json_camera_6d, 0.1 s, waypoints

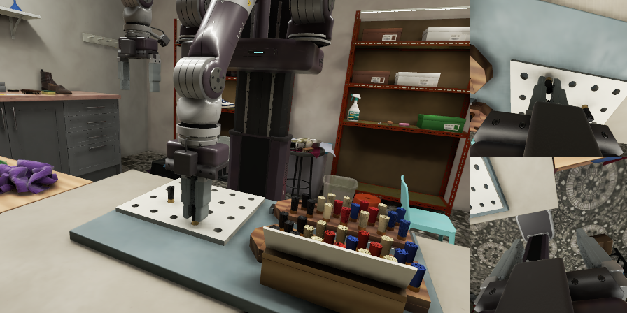R -263 -192 755, -6 97 26, -91 -16 39, 94. L -69 95 483, -6 97 25, -91 -16 38, 14. Base. Camera 270, 6 -97 -25
{"right": {"position": [-0.263, -0.192, 0.755], "rotation": [-0.418, 0.208, -0.884, -0.907, -0.160, 0.391], "gripper": 0.094}, "left": {"position": [-0.069, 0.095, 0.483], "rotation": [-0.407, 0.203, -0.891, -0.911, -0.157, 0.380], "gripper": 0.014}, "base": [0.000, 0.000, 0.000]}

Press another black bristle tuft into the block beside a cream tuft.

{"right": {"position": [-0.262, -0.193, 0.755], "rotation": [-0.418, 0.207, -0.885, -0.906, -0.160, 0.391], "gripper": 0.094}, "left": {"position": [-0.068, 0.086, 0.480], "rotation": [-0.406, 0.198, -0.892, -0.912, -0.155, 0.381], "gripper": 0.000}, "base": [0.000, 0.000, 0.000]}
